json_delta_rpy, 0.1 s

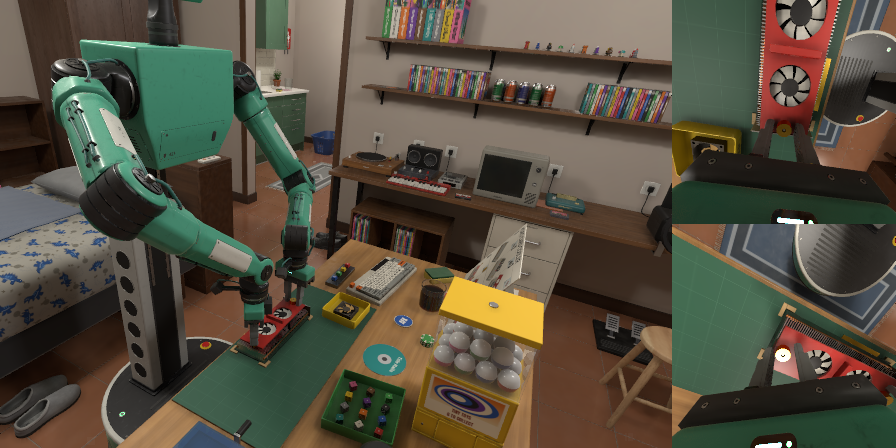R 458 -150 64, 0 0 -100, -61 79 0, 30. L 458 41 64, 0 0 -100, -100 4 0, 30. Camera 963 -808 773, -38 83 -41, 89 45 8

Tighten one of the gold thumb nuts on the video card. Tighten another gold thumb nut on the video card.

{}
